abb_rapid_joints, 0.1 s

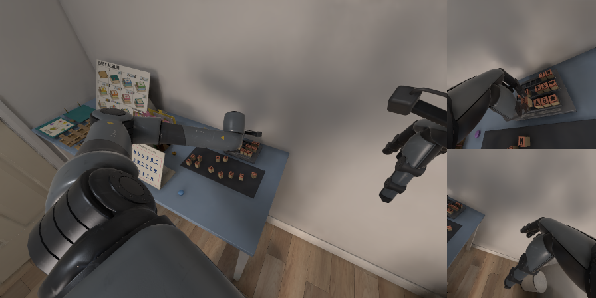R joints 94 67 -55 120 -99 94 -107, 441 -53 382, 0 0 -100, 100 0 0, 96, tips 17 -13 122, 29 106 123, 6 107 125, -18 107 121. L joints 32 75 -55 107 32 -64 87, 591 372 70, 0 0 -100, -85 -53 0, 2, tips 16 -34 123, 25 -59 124, 6 -45 63, -14 -43 56. Torso joints 665. Camera 111 53 621, 53 45 -72, 65 -76 0
T_ROB_R: MoveAbsJ [93.7,67.2,-55.3,120.2,-99.1,94.2,-107.0], vmax, fine, tool0;
T_ROB_R: g_MoveTo 96.0;
T_ROB_R: Set_thumb [16.8,-12.7,121.9];
T_ROB_R: Set_index [29.1,106.0,123.5];
T_ROB_R: Set_middle [5.6,107.0,124.6];
T_ROB_R: Set_ring [-18.0,106.8,121.1];
T_ROB_L: MoveAbsJ [32.0,74.7,-54.8,107.4,32.2,-64.0,87.2], vmax, fine, tool0;
T_ROB_L: g_MoveTo 1.8;
T_ROB_L: Set_thumb [16.4,-33.7,122.6];
T_ROB_L: Set_index [24.6,-59.3,124.1];
T_ROB_L: Set_middle [5.6,-44.8,63.2];
T_ROB_L: Set_ring [-13.5,-42.6,56.1];
Set_torso [665.0];

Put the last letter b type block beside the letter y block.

T_ROB_L: MoveAbsJ [31.1,74.0,-55.1,106.9,30.2,-63.7,89.2], vmax, fine, tool0;
T_ROB_L: g_MoveTo 0.0;
T_ROB_L: Set_thumb [20.5,-48.7,117.7];
T_ROB_L: Set_index [23.6,-44.3,118.1];
T_ROB_L: Set_middle [5.6,-44.8,63.1];
T_ROB_L: Set_ring [-13.4,-42.6,56.0];
